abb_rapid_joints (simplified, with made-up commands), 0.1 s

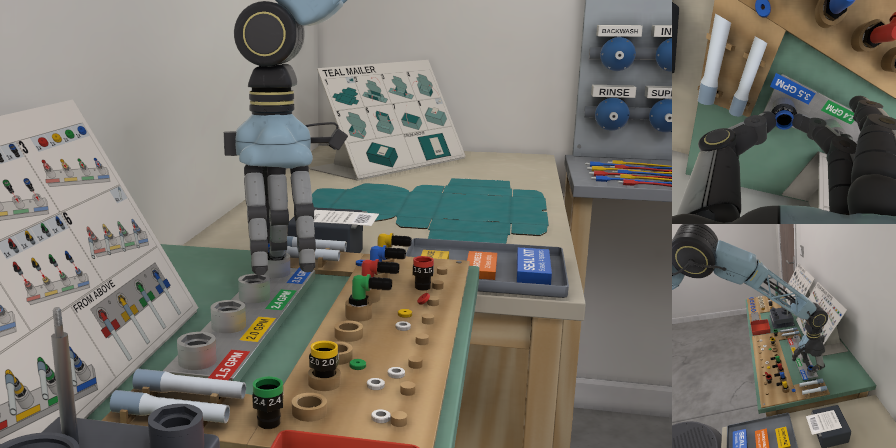R joints 38 58 19 78 -19 48 -107, 774 -348 54, 0 4 -100, -4 100 4, 19, tips 0 -22 174, 30 94 177, 0 21 177, -30 94 177. Torso joints 602. Camera 844 692 375, -14 -95 -28, -99 15 0
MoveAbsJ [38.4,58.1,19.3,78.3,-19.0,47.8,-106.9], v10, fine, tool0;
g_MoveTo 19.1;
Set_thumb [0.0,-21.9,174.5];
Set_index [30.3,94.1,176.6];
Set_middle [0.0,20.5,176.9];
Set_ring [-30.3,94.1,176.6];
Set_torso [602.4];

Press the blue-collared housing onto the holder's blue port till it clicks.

MoveAbsJ [38.4,57.8,19.3,78.4,-19.1,47.9,-106.9], v30, fine, tool0;
g_MoveTo 4.2;
Set_thumb [0.0,-6.4,168.0];
Set_index [30.3,94.0,176.6];
Set_middle [0.0,-3.9,165.5];
Set_ring [-30.3,94.0,176.7];
